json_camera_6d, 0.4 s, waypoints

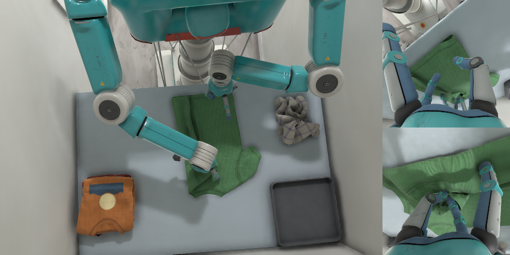R 45 124 1107, 5 19 98, 75 -65 9, 0, tips 0 -6 124, 78 0 121, 0 7 125, -75 0 122. L 103 -117 1088, 8 29 95, 96 -28 0, 38, tips 0 26 123, 96 0 108, 0 -26 123, -96 0 108. Base. Camera 1932, 0 -13 -99
{"right": {"position": [0.045, 0.124, 1.107], "rotation": [-0.655, -0.734, 0.179, 0.754, -0.650, 0.090], "gripper": 0.000, "thumb": [0.000, -0.006, 0.124], "index": [0.078, 0.000, 0.121], "middle": [0.000, 0.007, 0.125], "ring": [-0.075, 0.000, 0.122]}, "left": {"position": [0.103, -0.117, 1.088], "rotation": [-0.269, -0.916, 0.298, 0.960, -0.281, 0.004], "gripper": 0.038, "thumb": [0.000, 0.026, 0.123], "index": [0.096, 0.000, 0.108], "middle": [0.000, -0.026, 0.123], "ring": [-0.096, 0.000, 0.108]}, "base": [0.000, 0.000, 0.000]}

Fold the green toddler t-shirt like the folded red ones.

{"right": {"position": [0.050, 0.117, 1.097], "rotation": [-0.648, -0.740, 0.179, 0.760, -0.644, 0.088], "gripper": 0.001, "thumb": [0.000, 0.031, 0.091], "index": [0.075, 0.000, 0.122], "middle": [0.000, -0.040, 0.071], "ring": [-0.075, 0.000, 0.122]}, "left": {"position": [0.103, -0.117, 1.088], "rotation": [-0.269, -0.916, 0.298, 0.960, -0.281, 0.004], "gripper": 0.038, "thumb": [0.000, 0.026, 0.123], "index": [0.097, 0.000, 0.108], "middle": [0.000, -0.026, 0.123], "ring": [-0.095, 0.000, 0.109]}, "base": [0.000, 0.000, 0.000]}
